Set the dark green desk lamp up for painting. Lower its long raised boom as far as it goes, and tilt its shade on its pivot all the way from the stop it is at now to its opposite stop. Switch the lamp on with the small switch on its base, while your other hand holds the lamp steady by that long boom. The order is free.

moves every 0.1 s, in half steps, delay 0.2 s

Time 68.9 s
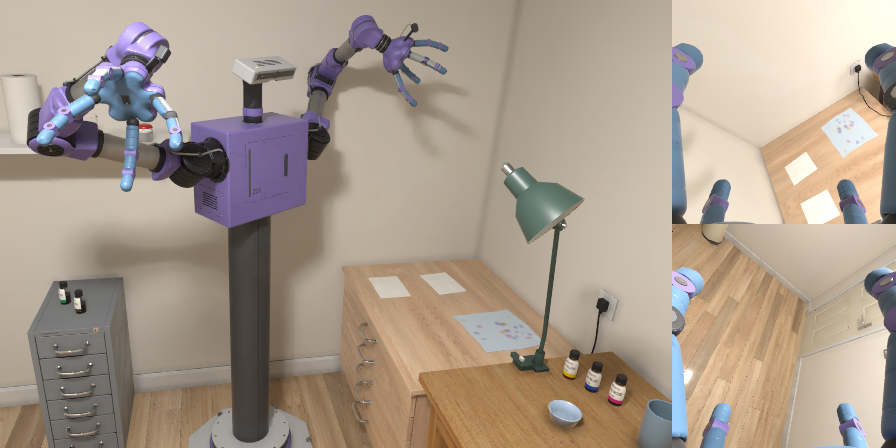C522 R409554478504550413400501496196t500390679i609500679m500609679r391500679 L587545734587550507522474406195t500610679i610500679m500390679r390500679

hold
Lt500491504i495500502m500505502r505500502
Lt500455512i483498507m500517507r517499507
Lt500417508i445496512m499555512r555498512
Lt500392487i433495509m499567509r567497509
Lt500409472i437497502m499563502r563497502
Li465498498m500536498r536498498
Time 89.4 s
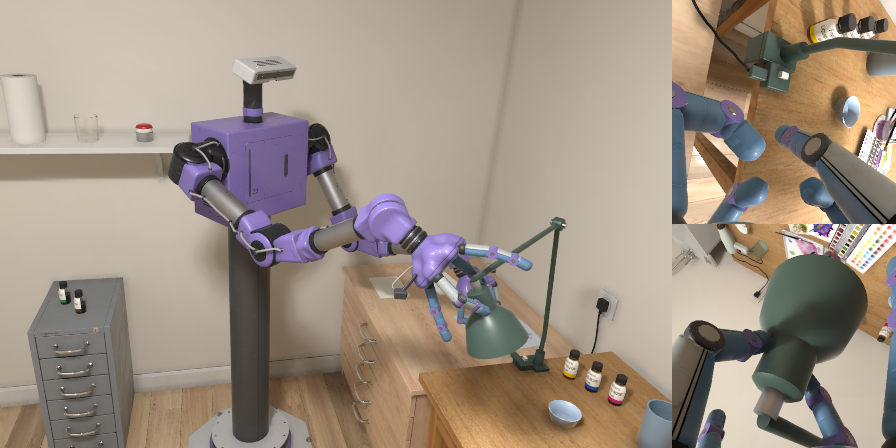C522 R587633493576555465542500591041t500469678i625500673m500530677r382500676 L641719614554575461579439494015t500500679i534500632m500466632r466500632

R479502511515500530500i494500503r501500500
R479500511512500525500
R481500511509502519500i498500501
R485500510506502513500i498500500
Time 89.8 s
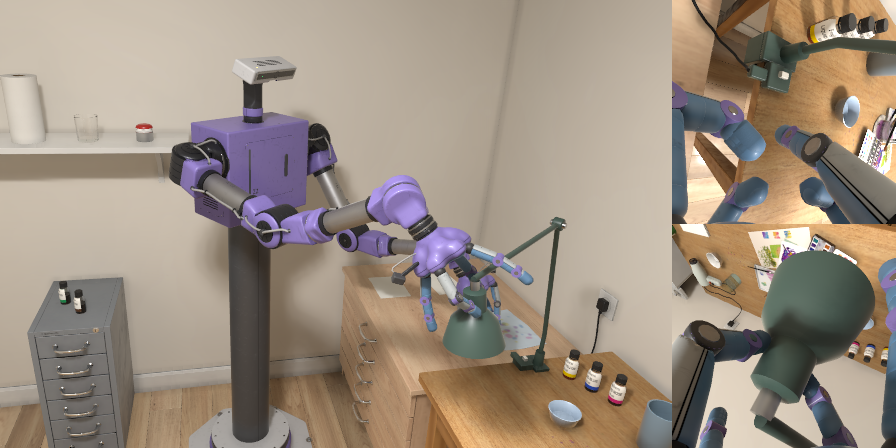C522 R584635495561574471542500591041t500469678i619500676m500530677r384500677 L641720614554575461579439494015t500500679i534500632m500466632r466500632

R485500508m502467479 L498498502
R487500508
hold
hold
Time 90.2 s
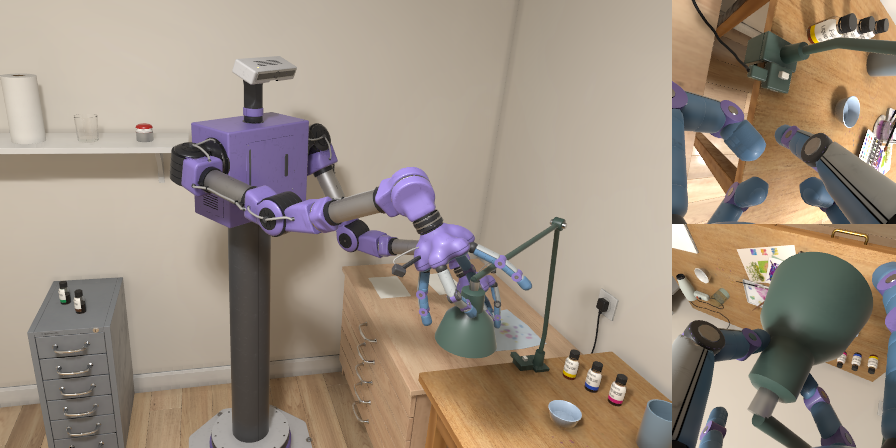C522 R582635496554580474542501591042t500468679i615500677m497529678r385500677 L641720614554575461579439494015t500500679i534500632m500466632r466500632

R491500505t500516493m502480490
R493498505t500501499m501498499
R494498503t500498500m501502500
R496496503t500496500m501503500
R489484506502500500500t500492499i507500497m502509499r493500497 L500500500
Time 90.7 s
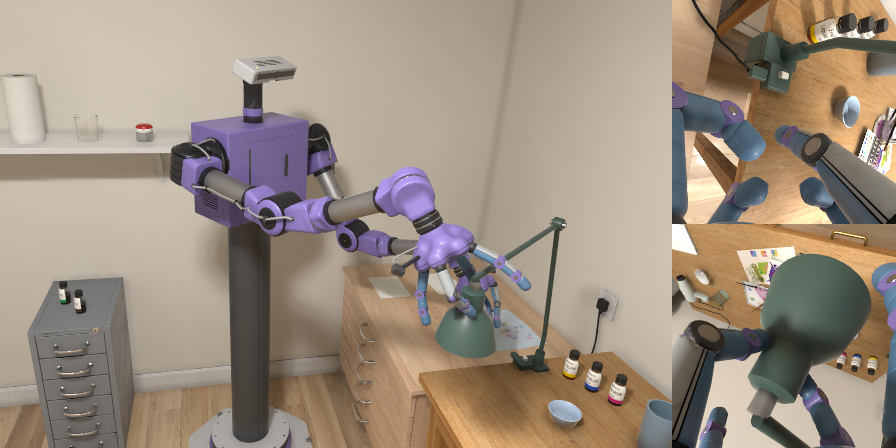C522 R582635496554580474542501591044t500467679i615500677m495530678r385500677 L641719614554575461579439494015t500500679i534500632m500466632r466500632

R479466509t500478499i519500490m503523500r481500490
R466448515t500471499i518500490m503532500r480500489
R457436521t500466500i516500490m502537501r481500488
R447430524t500466500i513500490m501538500r487500490
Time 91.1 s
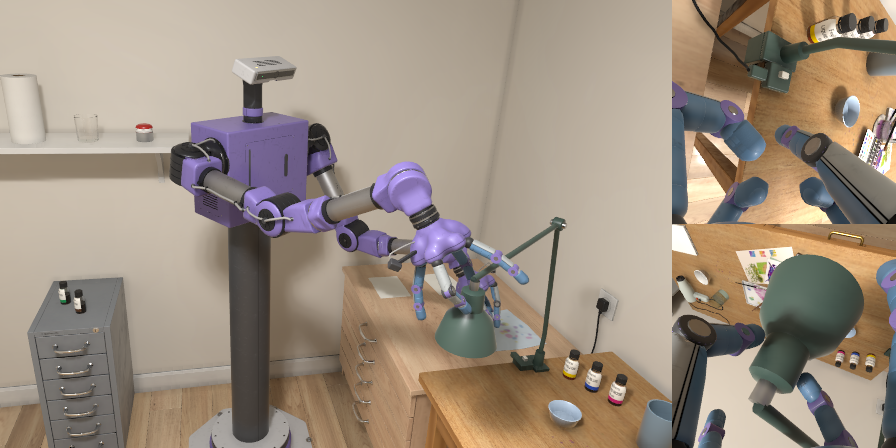C522 R579632497554580474542500591065t500456679i622500674m497540678r377500674 L641719614554575461579439494015t500500679i534500632m500466632r466500632

R443430527t500467500i511500492m501538500r491500492
R443436527t500468500i508500494m501530500
R447446526i504500497m500523499r495500496
R459458520i501500499m500512499
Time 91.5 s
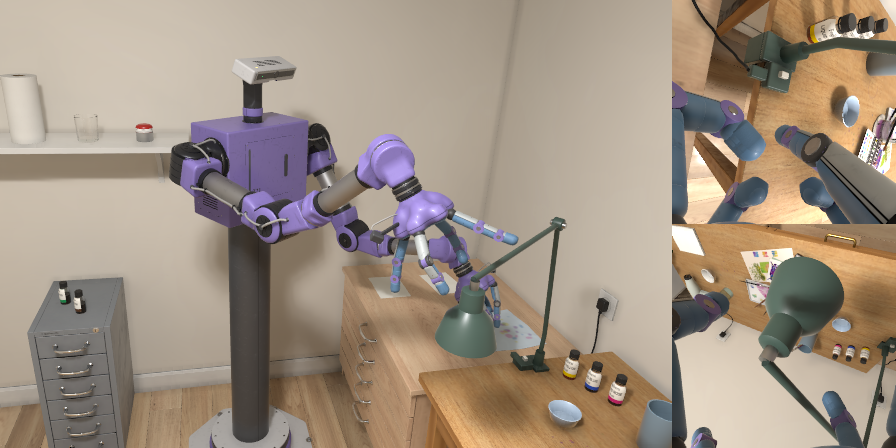C522 R569618502554580474543501590155t500412679i642500661m499587680r359500662 L641719614554575461579439494015t500500679i534500632m500466632r466500632

R470470515t500497500
R485484506r496500496
R494494501i502500498
Rr497500497
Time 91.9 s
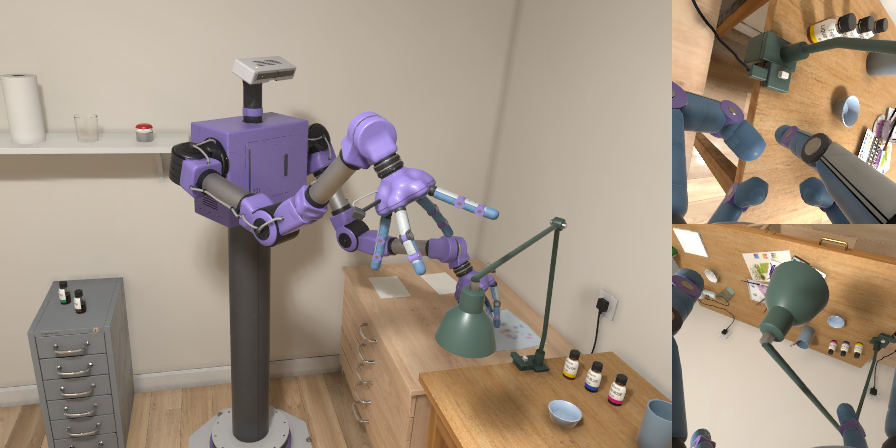C522 R560609507554580474543501590196t500391679i644500659m500609679r357500660 L641719614554575461579439494015t500500679i534500632m500466632r466500632

Rr495500496
Ri503500497
Rr497500497
hold
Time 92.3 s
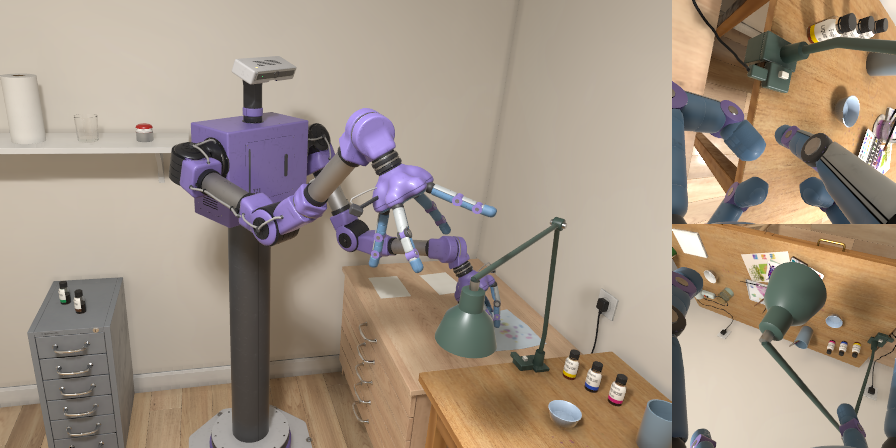C522 R559608507554581475542500591196t500390679i644500660m500610679r356500660 L641719614554575461579439494015t500500679i534500632m500466632r466500632

Rr501500501
hold
hold
hold
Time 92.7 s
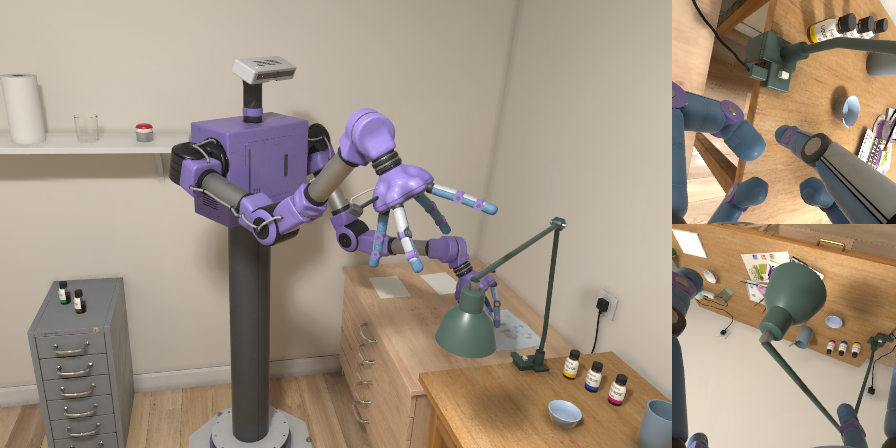C522 R559608507554581475542500591196t500390679i643500660m500610679r354500657 L641719614554575461579439494015t500500679i534500632m500466632r466500632

hold
hold
hold
hold
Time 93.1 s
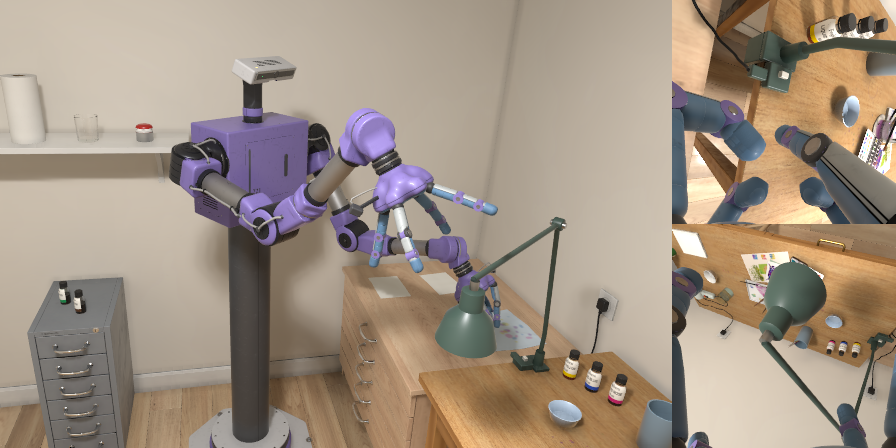C522 R559608507553581475542500591196t500390679i643500660m500610679r354500658 L641719614554575461579439494015t500500679i534500632m500466632r466500632

hold
hold
hold
hold
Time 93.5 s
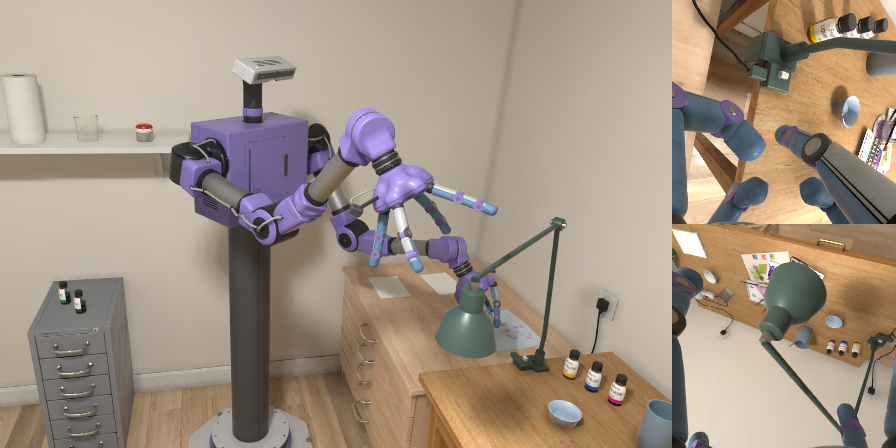C522 R559608507554581475542500591196t500390679i643500660m500610679r354500658 L641719614554575461579439494015t500500679i534500632m500466632r466500632

done
